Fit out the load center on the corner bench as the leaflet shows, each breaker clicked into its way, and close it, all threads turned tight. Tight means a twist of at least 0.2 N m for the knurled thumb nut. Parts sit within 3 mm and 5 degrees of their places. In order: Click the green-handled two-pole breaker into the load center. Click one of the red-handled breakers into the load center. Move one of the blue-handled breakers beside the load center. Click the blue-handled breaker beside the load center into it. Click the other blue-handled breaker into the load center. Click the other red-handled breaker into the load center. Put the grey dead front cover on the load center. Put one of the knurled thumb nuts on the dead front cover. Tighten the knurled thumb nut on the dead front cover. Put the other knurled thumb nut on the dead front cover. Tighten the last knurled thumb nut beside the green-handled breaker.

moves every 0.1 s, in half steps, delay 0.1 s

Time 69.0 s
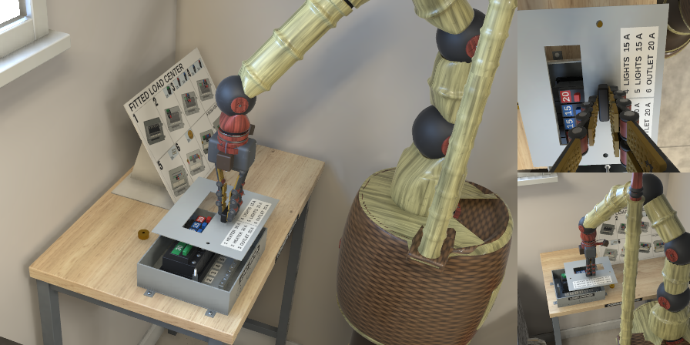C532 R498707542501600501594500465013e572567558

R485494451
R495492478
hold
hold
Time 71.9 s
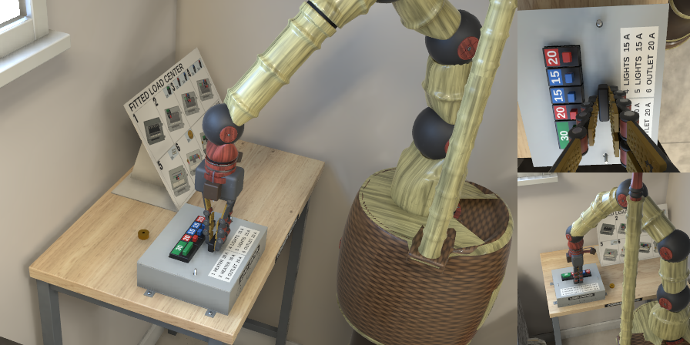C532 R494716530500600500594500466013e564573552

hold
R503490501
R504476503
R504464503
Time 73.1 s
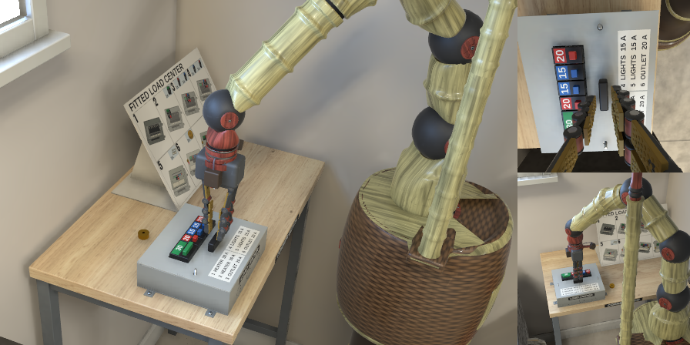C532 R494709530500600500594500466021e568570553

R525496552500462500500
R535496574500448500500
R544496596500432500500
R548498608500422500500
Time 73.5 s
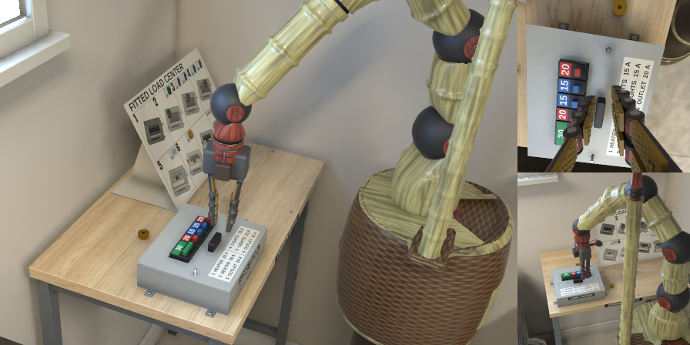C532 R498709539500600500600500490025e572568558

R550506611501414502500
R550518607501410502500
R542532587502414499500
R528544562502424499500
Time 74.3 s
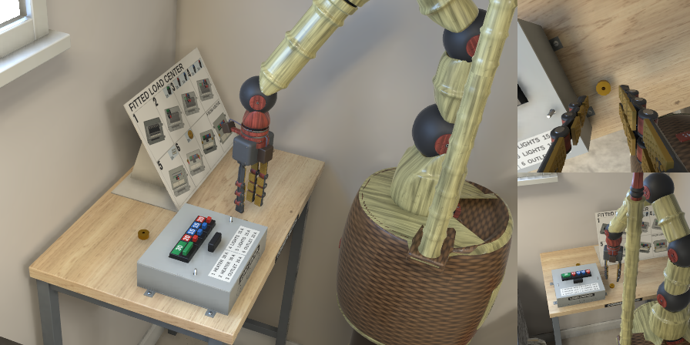C532 R511719570500600499562501579042e575568569

hold
hold
hold
R500512500500506500500
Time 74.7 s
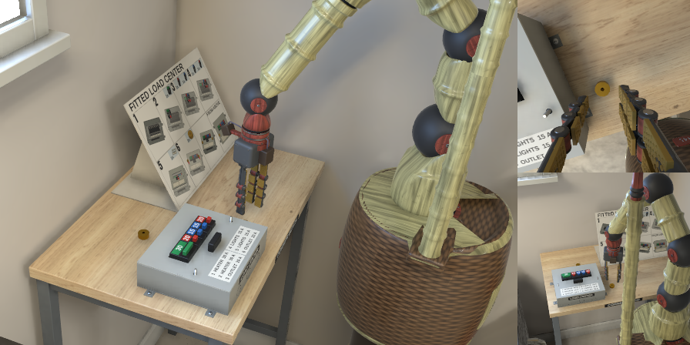C532 R511720570500600500560500580042e575568569

R498528501500510500500
R498548501500510500500
R501556502500510500500
R501548502
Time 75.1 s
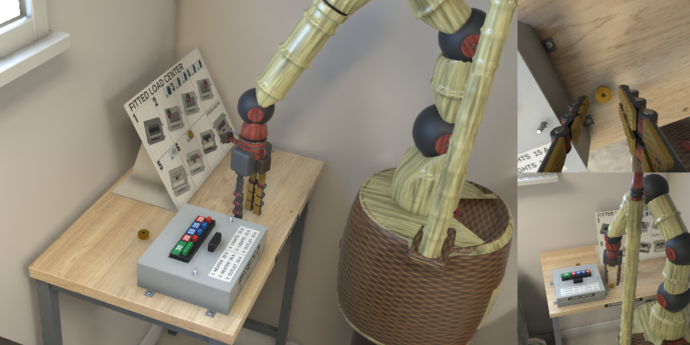C532 R510727570500600500565500576042e570571569

R503532501
R504514500
hold
hold
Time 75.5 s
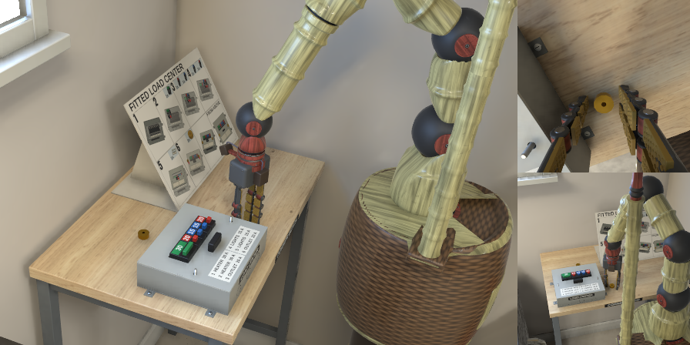C532 R510734570500600500566500575042e564575569

hold
R501496502500500500475
hold
hold
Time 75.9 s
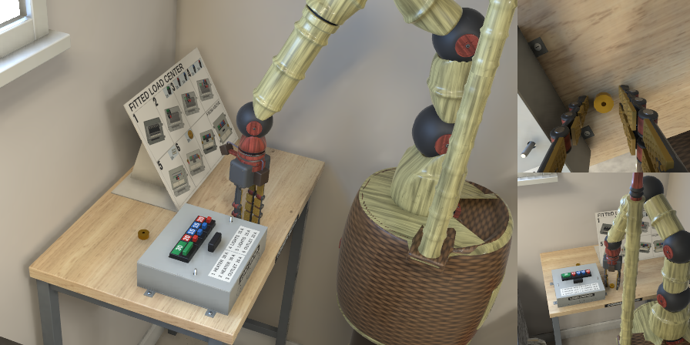C532 R510734570500600500566500575042e564575569

R503496501
hold
hold
hold
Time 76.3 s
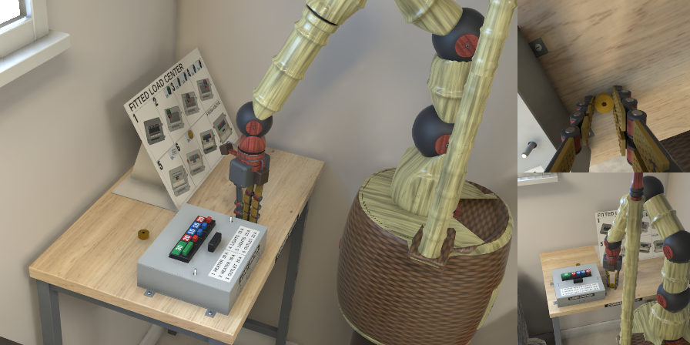C532 R510733570500600500566500575025e564575569

hold
hold
R503496501498500501490
R503494501
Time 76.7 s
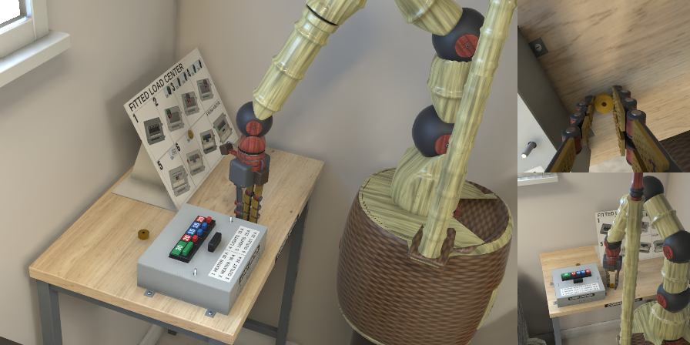C532 R510733570500600500566500575024e564575569

R503484501
R503470501501498502500
R502442499501486502500
R499418494500468500500
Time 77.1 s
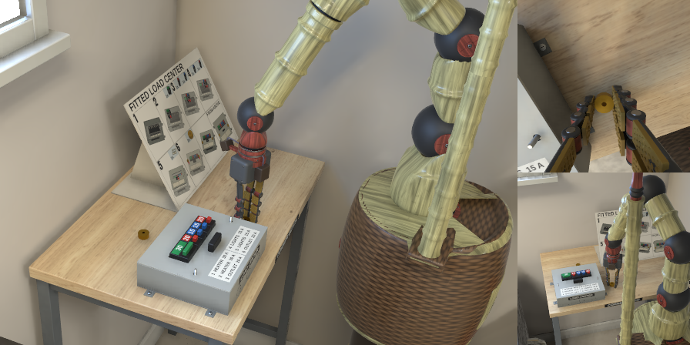C532 R510730570500600500565500576024e566574570

R491398475500452500500
R487398455501442497500
R481420438501442497500
R477450431499448498500
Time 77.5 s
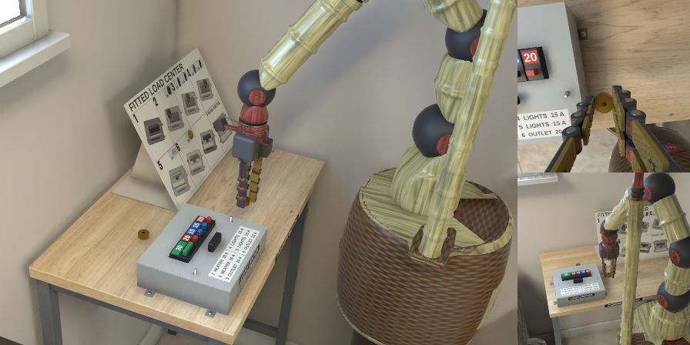C532 R508710564500600501535500594024e578565567

R481476442497464499500
R488490461498478501500
R498496483
hold
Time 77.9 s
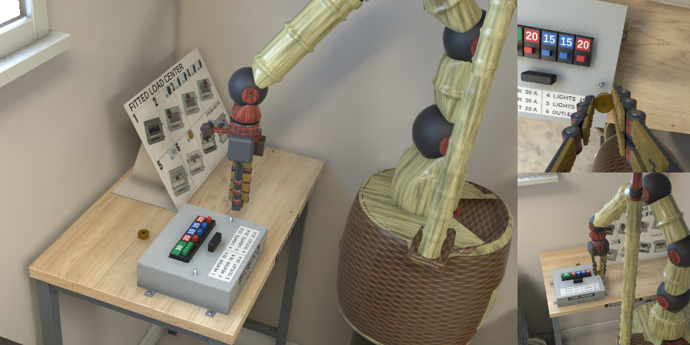C532 R504706553500600501513499599024e579564564

hold
hold
R494504501
R487512500
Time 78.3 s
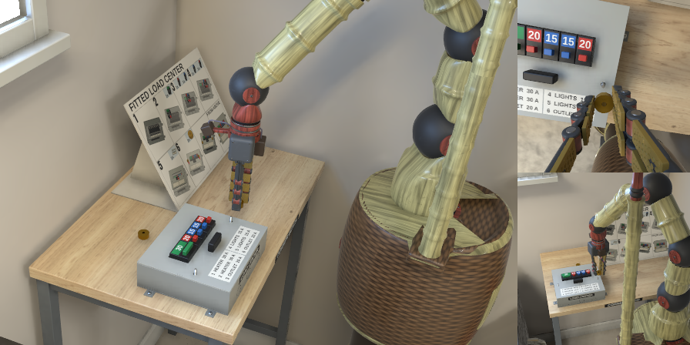C532 R505706553500600500513500599024e579564563

R488520502
R492522502
R498520501
R503516501
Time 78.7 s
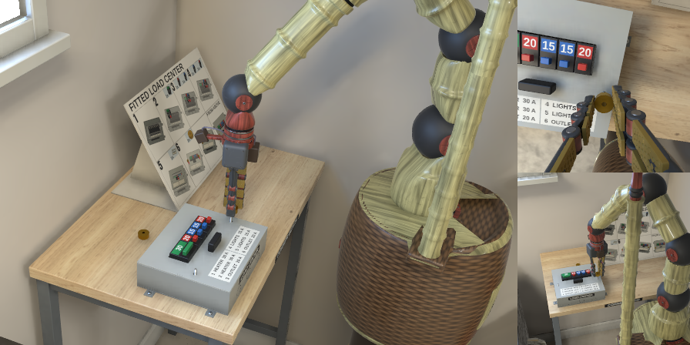C532 R501711553500600500513500599024e574567563

R505514502
R503510501
hold
hold
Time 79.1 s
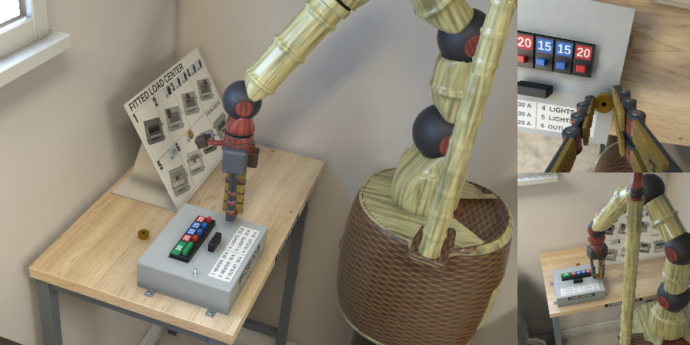C532 R502714553500600500513500599024e572568563

hold
hold
hold
R503504501
R503510501500508500500
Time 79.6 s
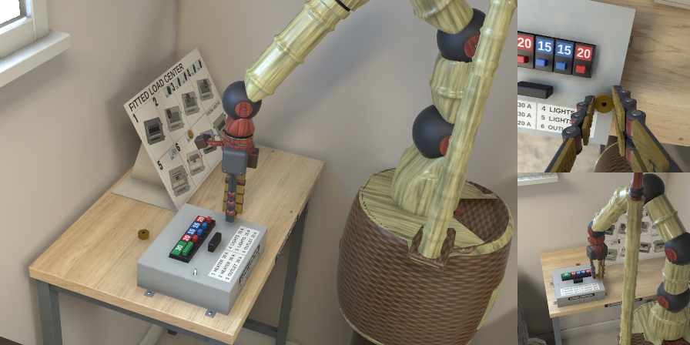C532 R502714553500600500513500599024e572568563

R504508503500548500500
R503502501500594500500
R503502501500620500500
R503502501500626500500
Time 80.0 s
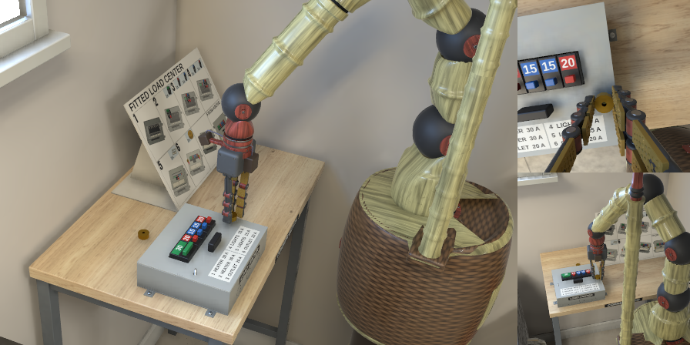C532 R502716553500600500553500585024e571569563

R503502501500626500500
R503502501500626500500
R503502501500626500500
R503502501500628500500
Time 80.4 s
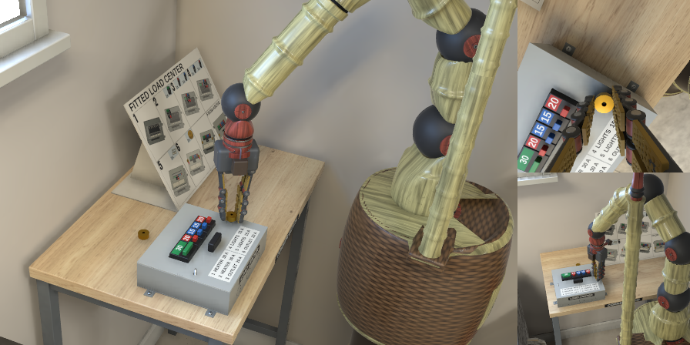C532 R502716554500600500599500512024e570569563

R503502501500628500500
R502502499500626500500
R502502499500626500500
R502502499500626500500
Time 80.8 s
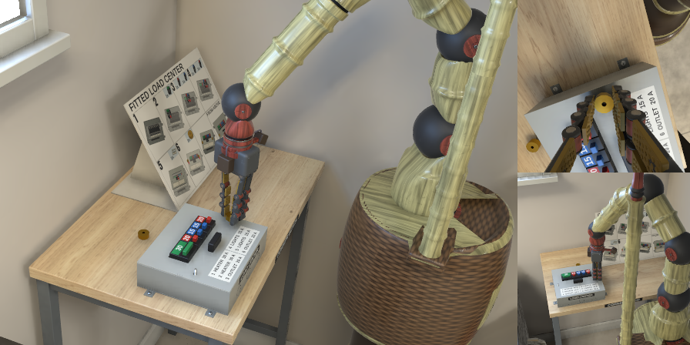C532 R502716554500600500572500430024e570569563

R502502499500626500500
R502502499500626500500
R502502499500626500500
R502502499501628502500
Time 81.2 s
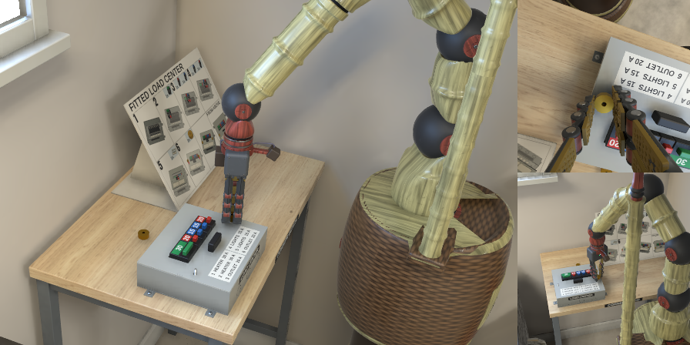C532 R502716554500600500491500400024e570569563

R502502499501628502500
R502500499500626500500
R500500500500626500500
R501500502500626500500
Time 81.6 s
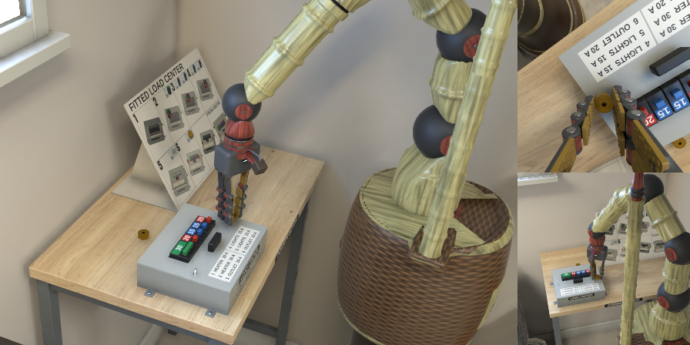C532 R502716553500600500417500445024e571569563

R501500502500626500500
R501500502500626500500
R503498501500626500500
R503498501500626500500
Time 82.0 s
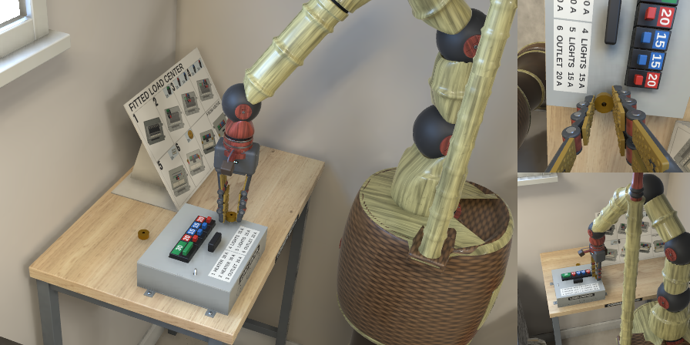C532 R502716553500600500405500530024e571569563

R503498501500626500500
R503498501500618500500
R503498501500578500500
hold
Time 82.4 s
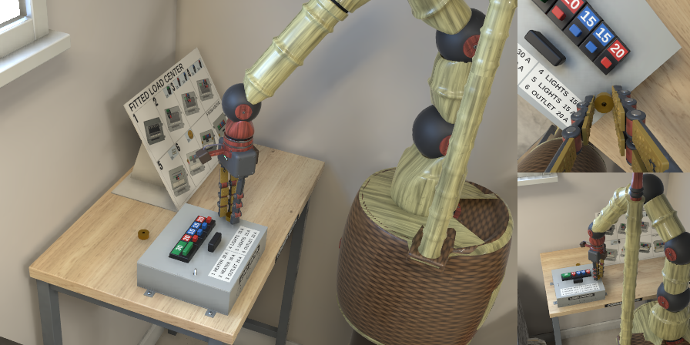C532 R502716553500600500459500591024e571569563

hold
R503498501500500500500
hold
hold
R503498501500500500510
R503498501500500500509
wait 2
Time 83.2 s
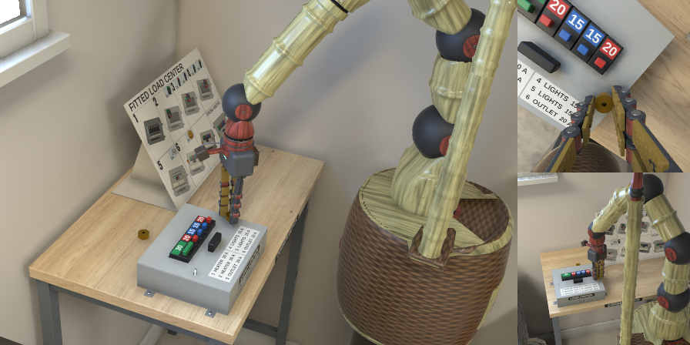C532 R502716553500600500465500594025e571569563

hold
hold
R501494502500492500500
R503488501500452500500
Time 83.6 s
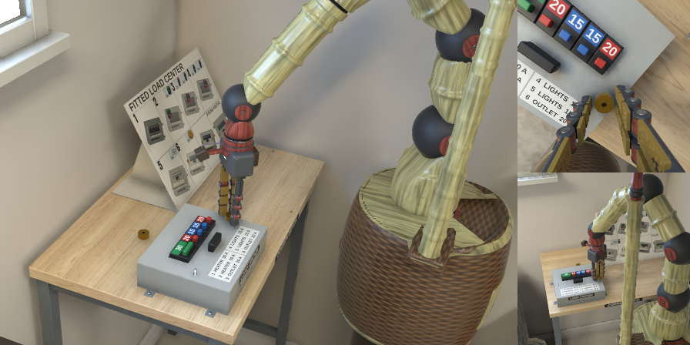C532 R502716553500600500465500594033e571569563

R503482501500408500500
R505484502500382500500
R504490503500378500500
R503496501500378500500
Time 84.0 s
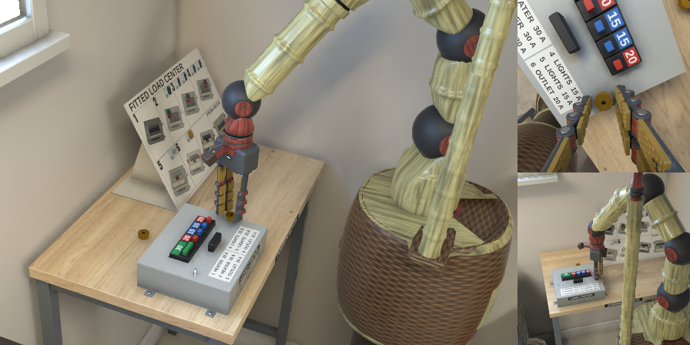C532 R502714553500600500421500562033e572568563

R501498502500378500500
R503498501500378500500
R503498501500378500500
R503496501500378500500
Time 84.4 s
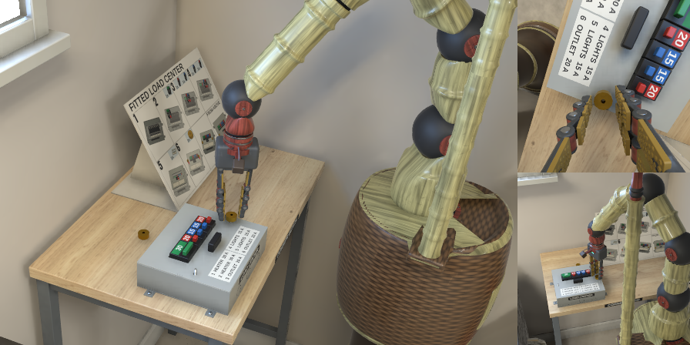C532 R502714553500600500402500480033e572568563

R503496501500378500500
R503496501500378500500
R503498501500378500500
R503498501500378500500
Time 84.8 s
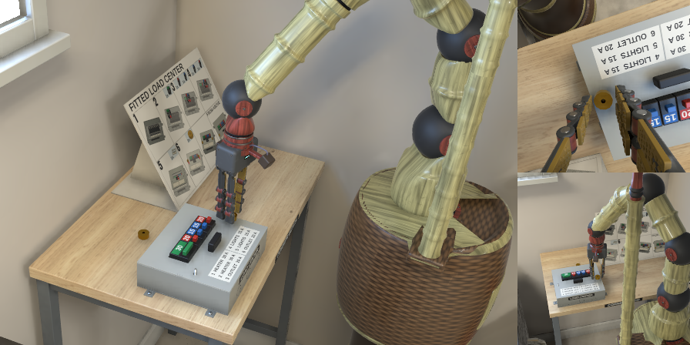C532 R502714553500600500453500412033e572568563

R503496501500378500500
R503496501500378500500
R503496501500378500500
R503498501500378500500
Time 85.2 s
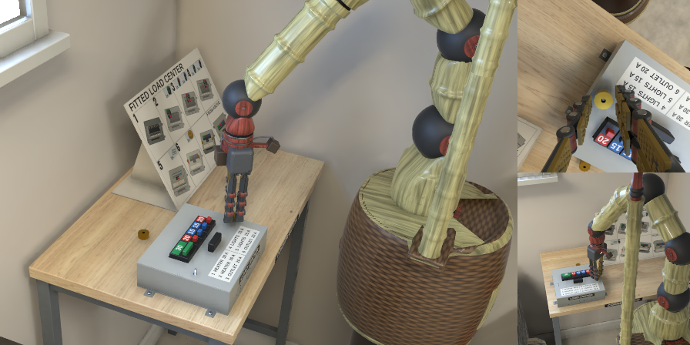C532 R502714553500600500537500407033e572568563

R503496501500376500500
R503496501500376500500
R503496501500378500500
R503498501500378500500
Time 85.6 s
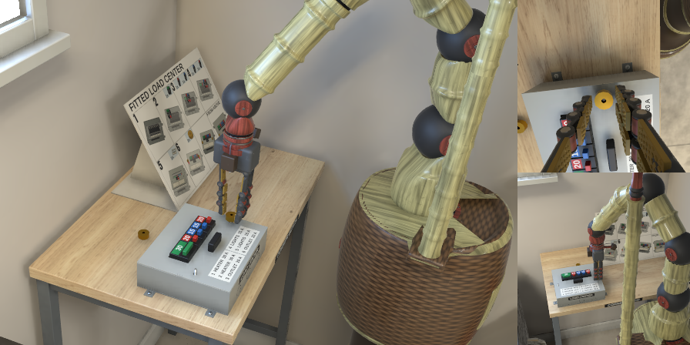C532 R502714553500600500595500469033e572568563

R503498501500378500500
R503506501500378500500
R503512501500386500500
R503510501498426501500
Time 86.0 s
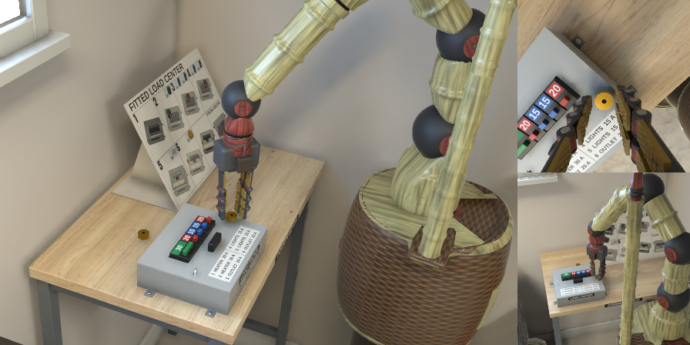C532 R502714553500600500585500553033e571568563

hold
R504496503500496500500
hold
hold
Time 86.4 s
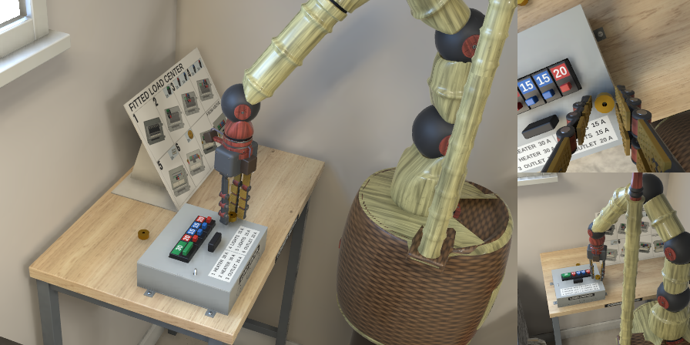C532 R502716553500600500563500578033e570569563

R503498501500500500487
hold
hold
hold
hold
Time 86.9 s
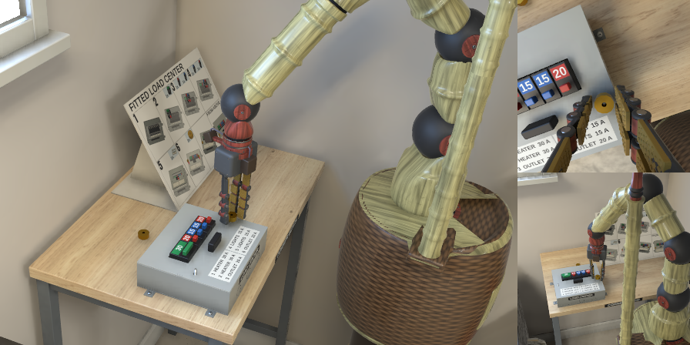C532 R502716553500600500563500578030e570569563

hold
hold
R503496501
R503496501501508502495
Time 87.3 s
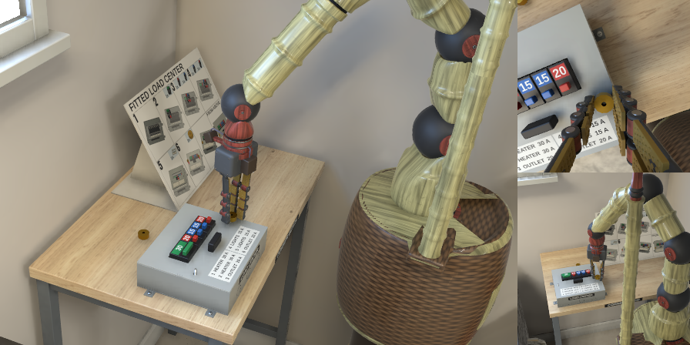C532 R502716553500600500563500578025e570569563

R503496501501548502500
R503496501500592500500
R503496501498618501500
R503496501498622501500
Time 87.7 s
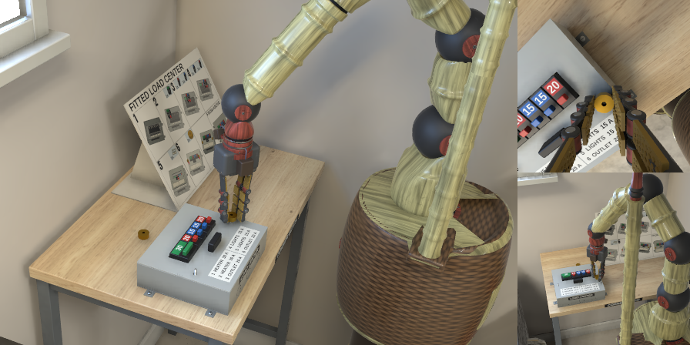C532 R502716553500600500590500544024e570569563

R503496501500622500500
R503496501500622500500
R503496501500622500500
R503496501500622500500
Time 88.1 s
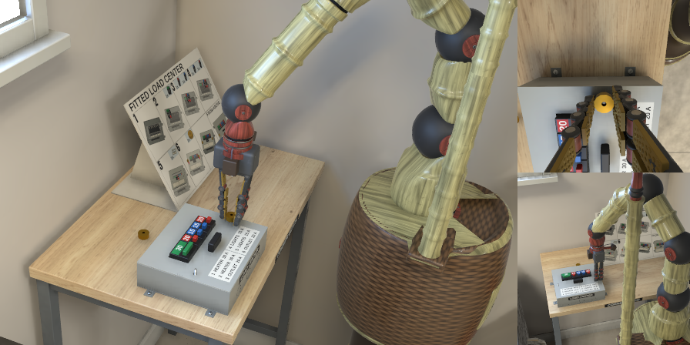C532 R502716553500600500591500459024e571569563

R503496501500624500500
R503496501500624500500
R503496501500622500500
R503496501500622500500
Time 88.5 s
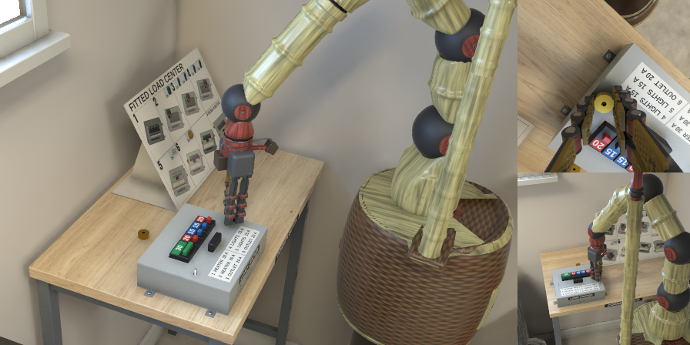C532 R502716554500600500527500404024e570569563

R503496501500622500500
R503496501500622500500
R502496499501622502500
R502494499501622502500
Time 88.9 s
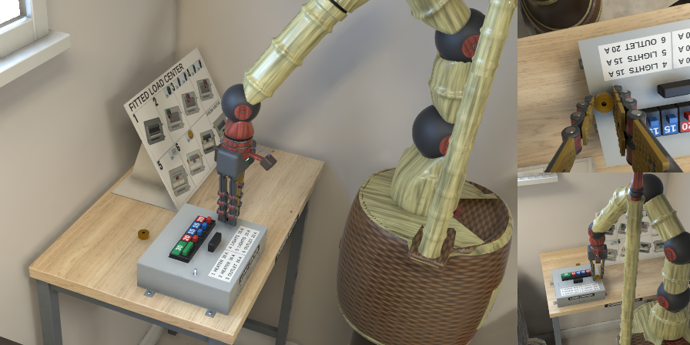C532 R502716554500600500444500417024e570569563

R502494499500622500500
R502494499500622500500
R502494499500624500500
R502494499500624500500
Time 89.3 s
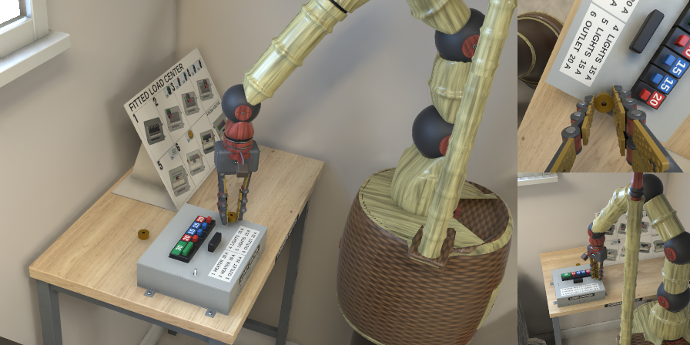C532 R502716554500600500401500489024e570569563

R502494499498622501500
R500494500501622502500
R500494500501622502500
R501494502500614500500
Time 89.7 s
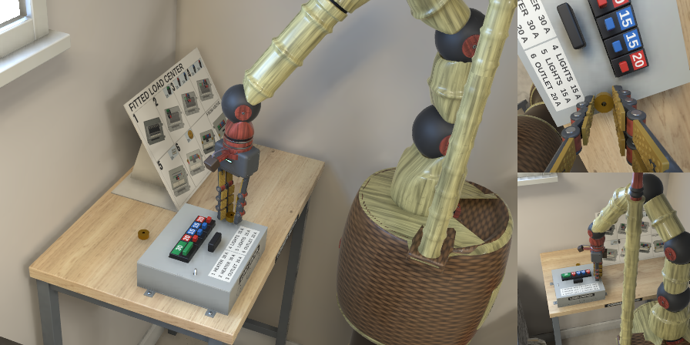C532 R502716553500600500428500570024e570569563

R501494502498574501500
R501494502501530502500
hold
hold
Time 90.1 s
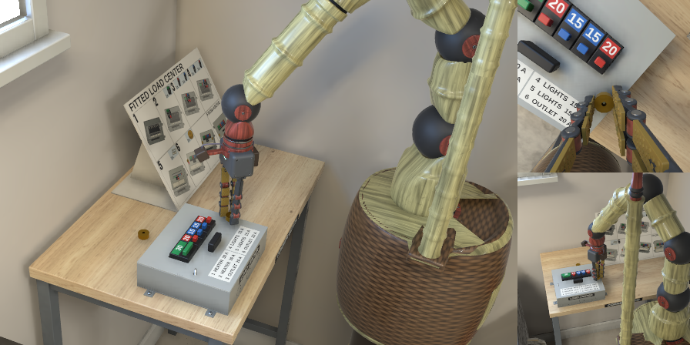C532 R502716553500600500465500594024e570569563

R501494502500500500510
R500494500500500500508
hold
hold
R507498501
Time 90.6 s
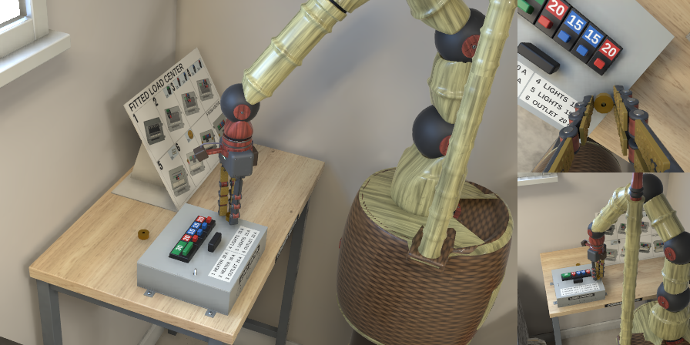C532 R501716553500600500465500594031e570569563

hold
R504496500500492500500
R503490501498450501500
R503482501498406501500
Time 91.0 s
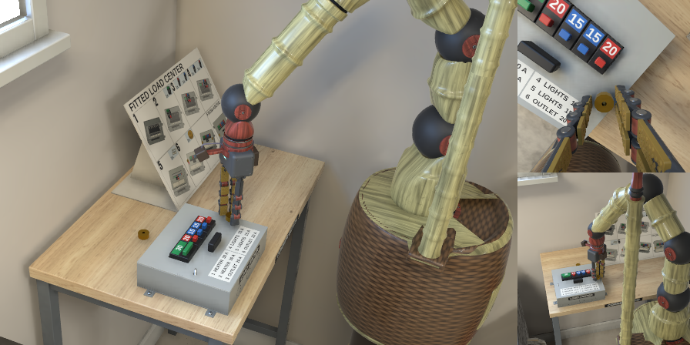C532 R502716553500600500463500593032e570569563

R504484503500384500500
R504492503501378502500
R501498502500378500500
R501496502500378500500
